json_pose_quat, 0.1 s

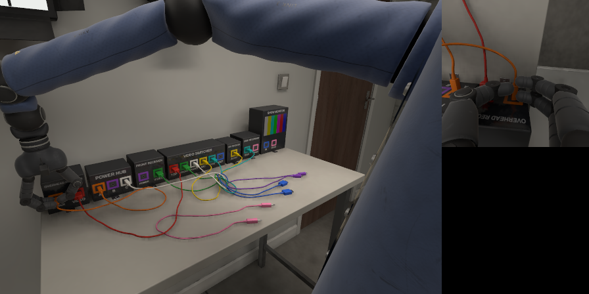R 842 286 43, 5 -6 -100, 0 100 -6, 2, tips 0 -14 159, 15 9 159, -15 12 161. Base. Camera 82 250 423, 77 -55 -33, -58 -81 0
{"arm": {"position": [0.842, 0.286, 0.043], "rotation": [0.027, -0.002, 0.999, -0.028], "gripper": 0.002, "thumb": [0.000, -0.014, 0.159], "index": [0.015, 0.009, 0.159], "middle": [-0.015, 0.012, 0.161]}, "base": [0.000, 0.000, 0.000]}

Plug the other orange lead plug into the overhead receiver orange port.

{"arm": {"position": [0.846, 0.286, 0.042], "rotation": [0.028, -0.002, 0.999, -0.028], "gripper": 0.000, "thumb": [0.000, -0.002, 0.150], "index": [0.015, 0.003, 0.154], "middle": [-0.015, 0.003, 0.154]}}
